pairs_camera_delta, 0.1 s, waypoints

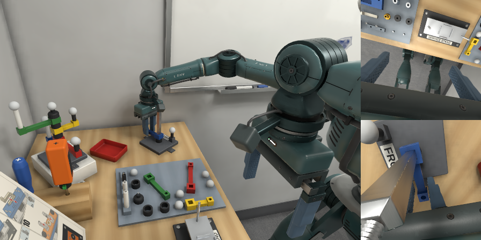R -125 40 993, -5 88 47, -65 33 -69, 25. L 141 120 389, -5 88 47, -29 -47 84, 110. Base. Camera 555, 5 -88 -47

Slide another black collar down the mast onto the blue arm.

R: position x=-4 y=-18 z=-5 rotation rx=+0.5 ry=+0.1 rz=+0.4 | L: position x=+0 y=+0 z=+0 | base forward=+0 left=+0 turn_left=+0.0
